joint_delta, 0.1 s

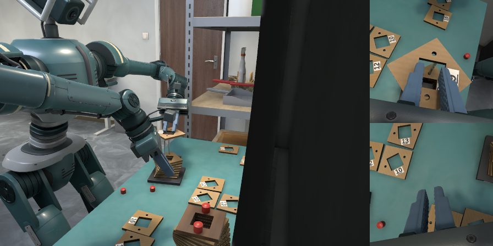R joints 104 43 -115 120 -117 53 61, 472 -108 948, 45 23 -86, 46 -89 0, 10. L joints 60 72 -70 128 -78 48 -35, 370 137 968, 13 -71 -69, -98 -18 0, 22. Torso joints 400. Base. Camera 720 -672 1281, -32 89 -31, 94 34 1

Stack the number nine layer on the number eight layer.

R448428497431475459479500 L490506493514487487505505 T502 B500500500
